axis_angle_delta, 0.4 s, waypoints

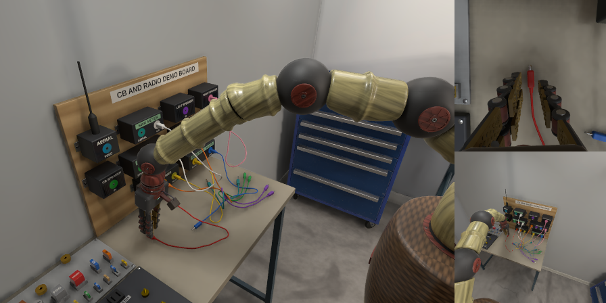R 774 369 55, 20 3 -98, 18 -98 1, 23. Camera 158 736 743, 55 -66 -52, -77 -64 1

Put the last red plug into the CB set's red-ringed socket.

position: -0.1 -0.2 -3.3; rotation: 0.20 0.93 0.32 0.3
